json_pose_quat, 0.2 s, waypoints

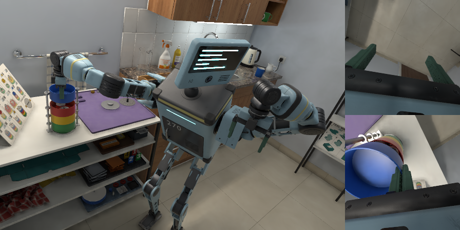R 416 -576 247, 0 0 -100, 63 77 0, 3. L 305 341 425, 0 0 -100, 0 100 0, 110. Base. Camera 1134 427 921, -78 -38 -50, -53 82 20
{"right": {"position": [0.416, -0.576, 0.247], "rotation": [0.002, 0.336, 0.942, -0.001], "gripper": 0.003}, "left": {"position": [0.305, 0.341, 0.425], "rotation": [0.001, 0.000, -1.000, 0.000], "gripper": 0.110}, "base": [0.000, 0.000, 0.000]}

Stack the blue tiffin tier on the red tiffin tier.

{"right": {"position": [0.416, -0.576, 0.242], "rotation": [0.001, 0.336, 0.942, -0.002], "gripper": 0.000}}
